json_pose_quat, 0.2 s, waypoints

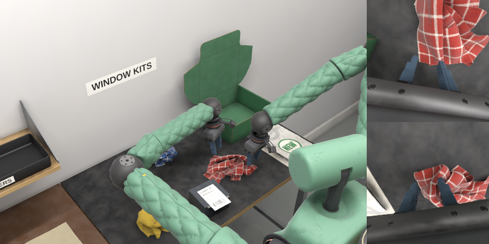R 549 -250 67, 11 1 -99, -11 99 0, 40. L 706 -186 61, -15 -5 -99, -36 93 1, 40. Base. Camera -289 776 1223, 63 -50 -59, -62 -78 -2
{"right": {"position": [0.549, -0.250, 0.067], "rotation": [0.053, -0.056, 0.997, 0.004], "gripper": 0.040}, "left": {"position": [0.706, -0.186, 0.061], "rotation": [0.079, 0.181, -0.980, 0.012], "gripper": 0.040}, "base": [0.000, 0.000, 0.000]}

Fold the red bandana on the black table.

{"right": {"position": [0.546, -0.236, 0.072], "rotation": [0.056, -0.053, 0.997, 0.003]}, "left": {"position": [0.710, -0.189, 0.062], "rotation": [0.089, 0.099, -0.991, 0.001]}}
